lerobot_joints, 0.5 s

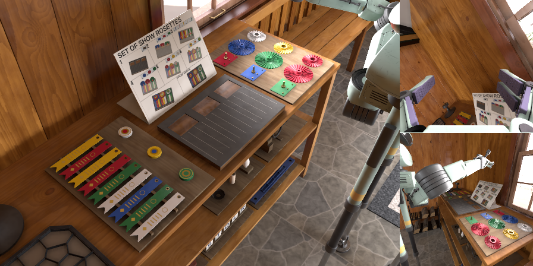R joints 81 112 -67 110 28 4 -54, 790 27 491, 74 64 20, 63 -56 -54, 120. Torso joints 605. Base. Camera -20 1128 1132, 45 -52 -72, -76 -65 0
{"j1.pos": 80.5, "j2.pos": 112.3, "j3.pos": -67.4, "j4.pos": 110.3, "j5.pos": 27.8, "j6.pos": 3.6, "j7.pos": -54.3, "grip.pos": 100, "t1.pos": 604.9, "forward.pos": 0.0, "left.pos": 0.0, "turn_left.pos": 0.0}

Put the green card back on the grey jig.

{"j1.pos": 80.5, "j2.pos": 109.6, "j3.pos": -64.3, "j4.pos": 112.8, "j5.pos": 47.0, "j6.pos": -20.8, "j7.pos": -32.3, "grip.pos": 100, "t1.pos": 604.5, "forward.pos": 0.0, "left.pos": 0.0, "turn_left.pos": 0.0}
